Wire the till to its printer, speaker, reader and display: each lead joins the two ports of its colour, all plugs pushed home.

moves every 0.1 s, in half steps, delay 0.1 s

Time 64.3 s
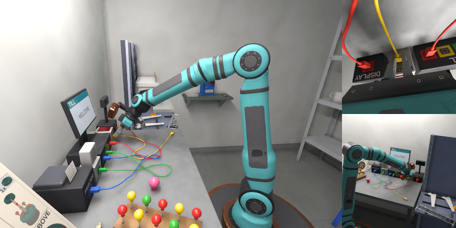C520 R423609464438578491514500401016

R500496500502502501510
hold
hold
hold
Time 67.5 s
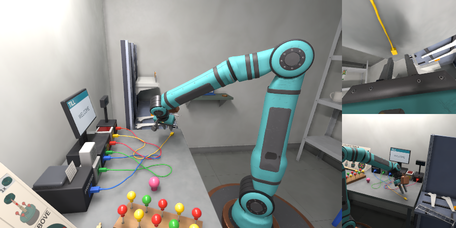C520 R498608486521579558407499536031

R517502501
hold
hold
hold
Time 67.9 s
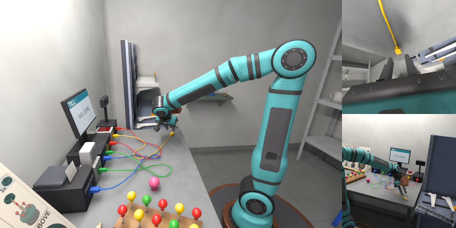C520 R500608487522579557407499537031

R506512505
R508528512
R511538518501502498500
R510536516
R508528512
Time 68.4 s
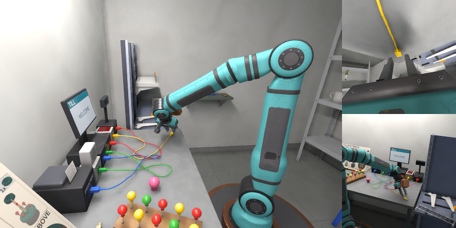C520 R501613489523579557407500538031

R506520508
R505512504
hold
hold
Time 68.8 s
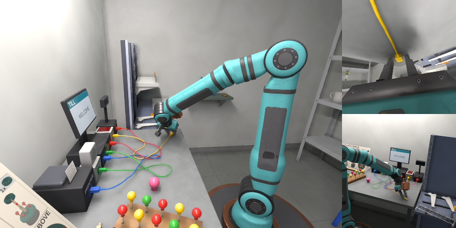C520 R501617491523578557407500538031

R503496500500500500469
hold
hold
hold
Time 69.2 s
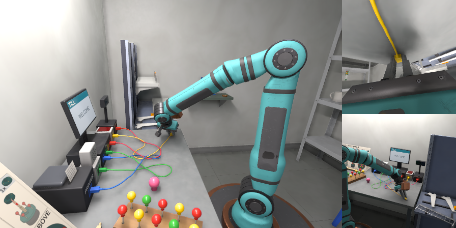C520 R501617491523578557407500538016

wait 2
R494482495500494500500
R486464488500486500500
R474448478500470500500
R463446469499456502500
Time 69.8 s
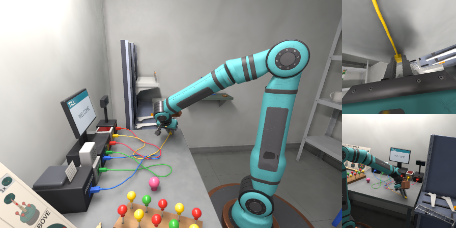C520 R499613489519578559405500530016

R447448457499440502500
R433456446499432502500
R422468434500426503500
R418480430500424503500
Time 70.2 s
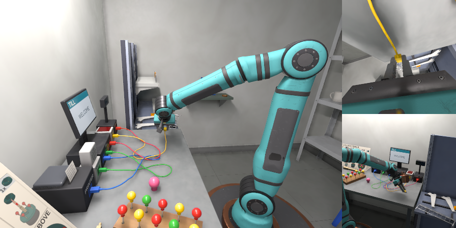C520 R488605480495579561400501491016

R416488426500424503500
R417492424499424502500
R417494422499424502500
R417496422499424502500
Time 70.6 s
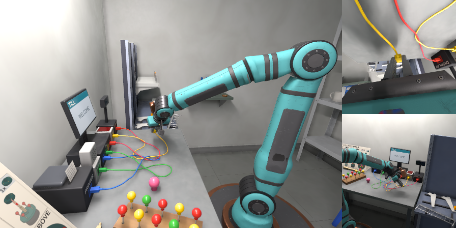C520 R472603467468579552416501447016

R417496422499422502500
R420496421499424502500
R426496427497430503500
R433496430497436503500
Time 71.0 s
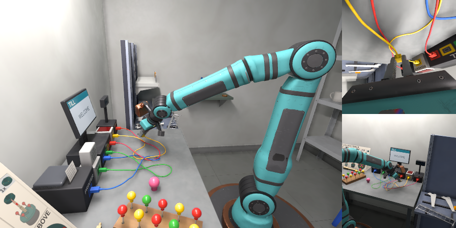C520 R458603452448579532449501414016

R439496435497440503500
R440498438499440502500
R441502439499442502500
R442508445499444502500
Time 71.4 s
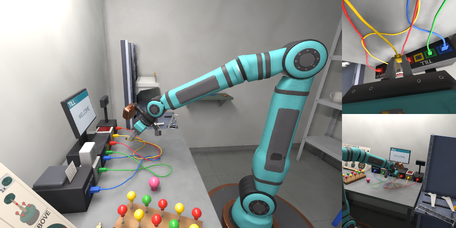C520 R446603441439579510484500401016

R445512451499448502500
R450520466499458502500
R456524478499470502500
R462522489
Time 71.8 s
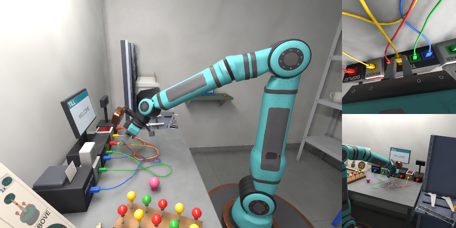C520 R437606434438579493511500401016

R470516493
R480506496
hold
hold
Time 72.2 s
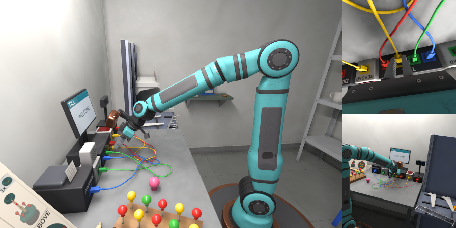C520 R432609433439578492513500401016

hold
R501498498501500496500
R501498498501500490500
R501500498502498486500
R500498500503498484500
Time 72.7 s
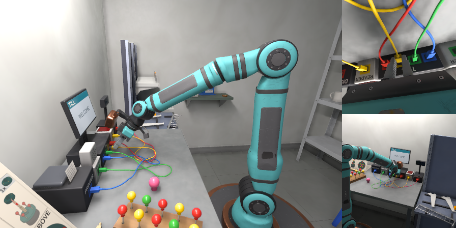C520 R432609433441581492513500401016

R496498499
R491498498
R490498497
R488496498500502503500
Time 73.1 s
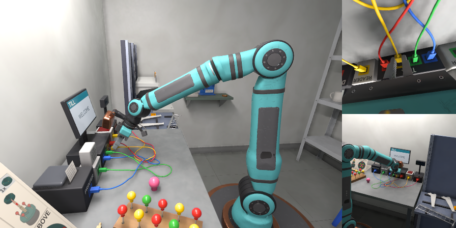C520 R431609433447584492514500401016

R488494498499502504500
R483496499499500507500
R479494497499500510500
R474494496
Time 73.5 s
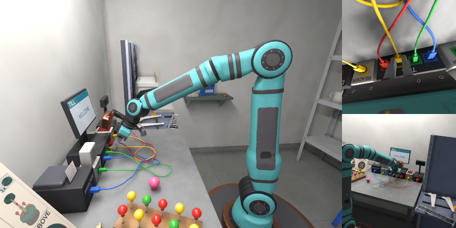C520 R430609433447585492514499401016

R469494497
R464496496
R460496495498500514500
R468502494
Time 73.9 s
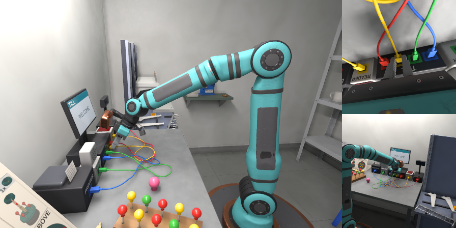C520 R429608433446584493514500401016

R467502496
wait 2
R465502494498500514500
R463504494497500519500
hold
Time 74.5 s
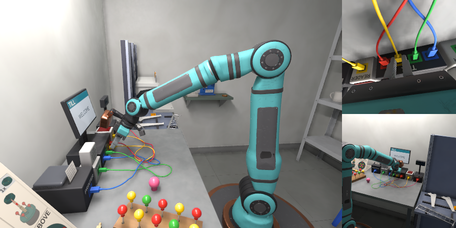C520 R429608433445583492514500401016

hold
hold
hold
R464502493498502514500
hold
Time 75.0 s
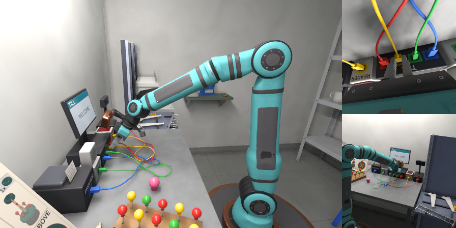C520 R429609433443582492514500401016

R465502494498502514500
hold
hold
hold
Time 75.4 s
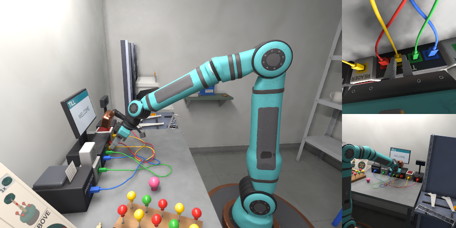C520 R428609433441580492513500401016

R464502493500500513500
R461502493498500514500
hold
hold
hold
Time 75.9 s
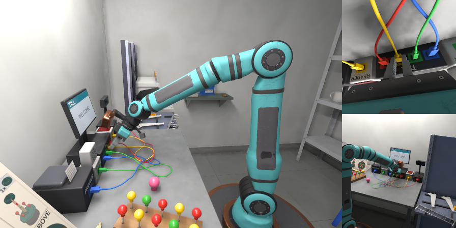C520 R428609433439579492513500401016

R480500496
R490500497
R493498496501500508500
hold
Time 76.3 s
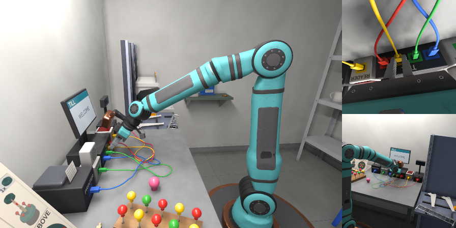C520 R428609433438578492513500401016

R487498497499498507500
R483496496498498512500
R480496496
R477496496499500510500
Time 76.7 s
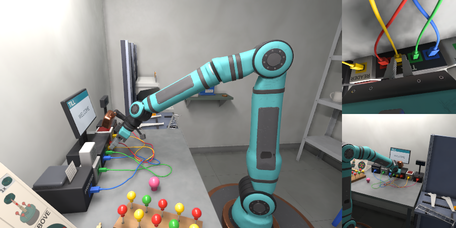C520 R428609433436577491514500401016

R474496494
R471496494
hold
hold
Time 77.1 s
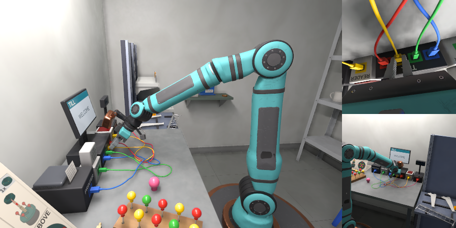C520 R427609433436577491513500401016

hold
R487496497499500504500
R497496497500500500500
R498498499
R497498497500500500510
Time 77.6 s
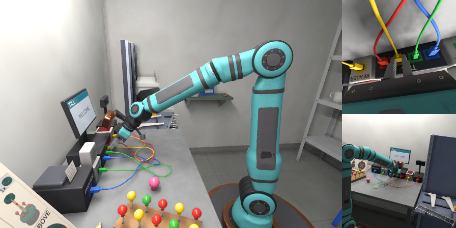C520 R427609433437577492513500401016

R497498497
hold
hold
R507492501
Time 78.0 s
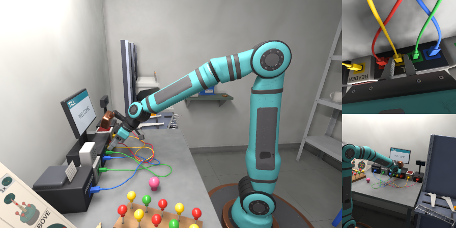C520 R426609432437577492513500401026

R517478501
R531460503
R547438503
R556426505
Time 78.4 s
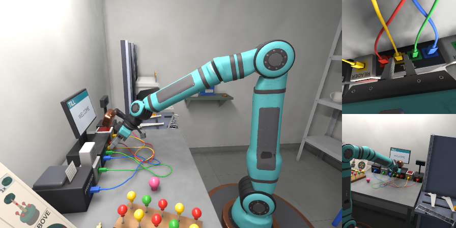C520 R430605433437577492513500401026

R559418508
R558420510
R552426507
R543436505
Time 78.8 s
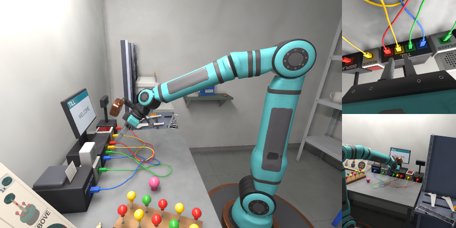C520 R440591434437577492513500401026

R534448503
R529460503
R519474503
hold
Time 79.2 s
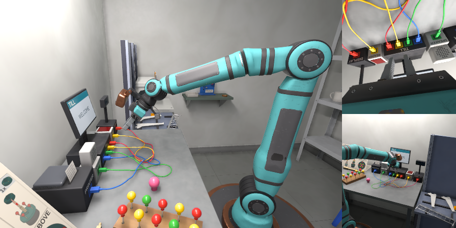C520 R446582435437577492513500401026

hold
R501498498
hold
hold
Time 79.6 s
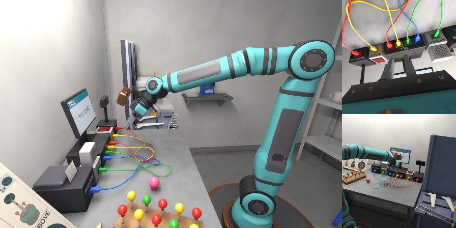C520 R446582435437577492513500401026

hold
hold
hold
hold
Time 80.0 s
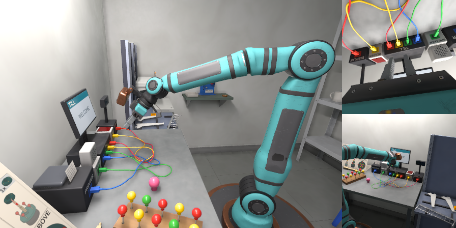C520 R446582435437577492513500401026

hold
hold
hold
hold
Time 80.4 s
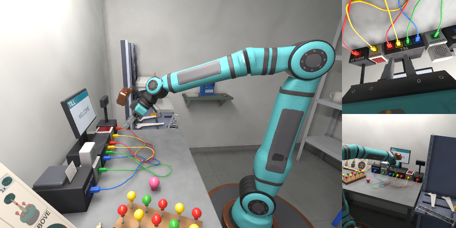C520 R446582435437577492513500401026

done
